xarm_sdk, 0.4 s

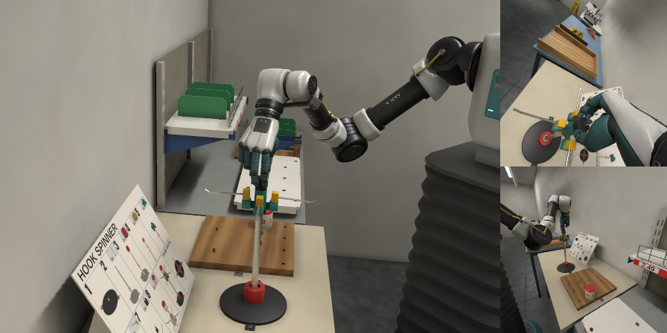R 494 -316 320, -1 0 -100, 84 54 -1, 19, tips 15 29 124, 24 62 125, 6 66 125, -10 40 64, -21 40 57. Base. Camera 1223 508 764, -60 -72 -35, -78 62 6
arm.set_servo_cartesian([494.4, -315.6, 319.7, -179.5, -0.2, 123.0])
arm.set_gripper_position(172)
arm.move_thumb(15.2, 29.4, 123.7)
arm.move_index(24.1, 62.1, 125.0)
arm.move_middle(6.1, 65.7, 125.3)
arm.move_ring(-9.9, 40.2, 63.5)
arm.move_little(-21.0, 39.7, 57.4)
base.move(0.0, 0.0, 0.0)

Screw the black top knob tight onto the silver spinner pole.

arm.set_servo_cartesian([495.3, -316.1, 320.8, -179.4, 0.1, 79.6])
arm.set_gripper_position(40)
arm.move_thumb(17.4, 53.4, 114.8)
arm.move_index(21.8, 47.9, 120.0)
arm.move_middle(5.6, 50.2, 119.2)
arm.move_ring(-9.8, 40.3, 58.9)
arm.move_little(-20.9, 39.8, 54.6)
base.move(0.1, 0.0, 0.0)
